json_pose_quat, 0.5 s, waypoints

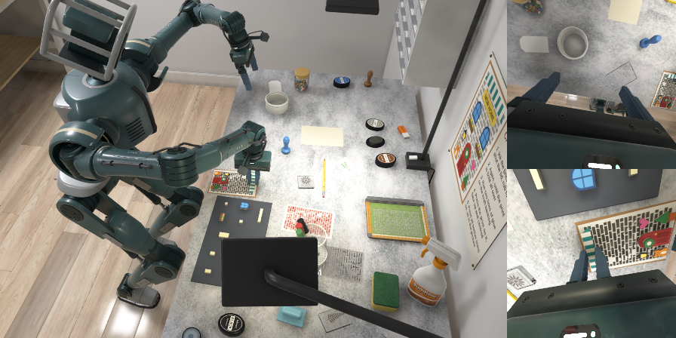R 478 -29 21, -1 0 -100, -100 -4 1, 14. L 414 312 183, 27 0 -96, 0 -100 0, 110. Base. Camera 663 -948 1086, -13 67 -73, 98 18 -2
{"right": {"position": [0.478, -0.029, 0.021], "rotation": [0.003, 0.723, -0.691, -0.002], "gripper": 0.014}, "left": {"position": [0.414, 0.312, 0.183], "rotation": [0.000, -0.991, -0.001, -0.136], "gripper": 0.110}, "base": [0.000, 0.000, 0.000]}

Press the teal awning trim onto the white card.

{"right": {"position": [0.478, -0.029, 0.016], "rotation": [0.004, 0.723, -0.691, 0.002], "gripper": 0.029}}
